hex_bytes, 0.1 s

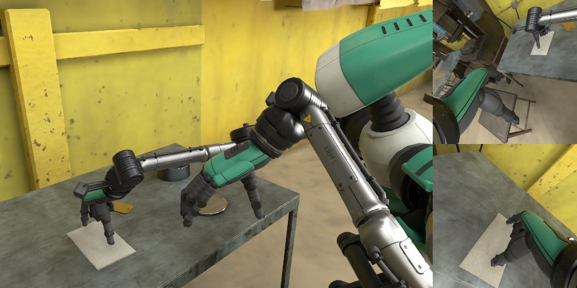R -279 546 770, -5 100 -5, -76 0 65, 66, tips 15 -9 124, 15 102 125, 6 44 74, -10 40 66, -22 39 59. L 21 338 535, 0 100 0, 100 0 4, 96, tips 15 12 123, 21 -106 124, 4 -106 125, -13 -107 122, -28 -104 102. Camera 1185, 1 37 93, 100 -2 0

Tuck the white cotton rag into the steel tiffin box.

7FC7FF8218008008004DF800800800800800800800800800800800800800800800800800800800800800000800800800800800800800800800800800800800800800
